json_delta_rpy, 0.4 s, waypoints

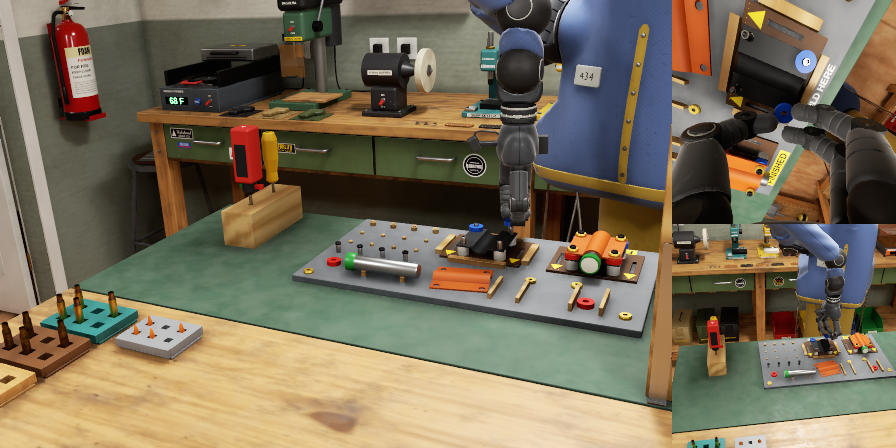R 506 40 62, 1 1 -100, -76 -65 -1, 9, tips 0 -19 159, 15 18 161, -15 8 159. Camera 1516 794 515, -59 -74 -34, -77 64 -6

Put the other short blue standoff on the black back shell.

{"arm": {"position": {"x": -1.2, "y": -2.1, "z": -1.1}, "rotation": {"roll": -0.5, "pitch": 0.7, "yaw": 0.0}, "grip": 0.00, "thumb": {"thumb_x": 0.0, "thumb_y": 3.8, "thumb_z": -1.9}, "index": {"index_x": 0.0, "index_y": -5.4, "index_z": -2.6}, "middle": {"middle_x": 0.0, "middle_y": -0.2, "middle_z": 0.0}}}
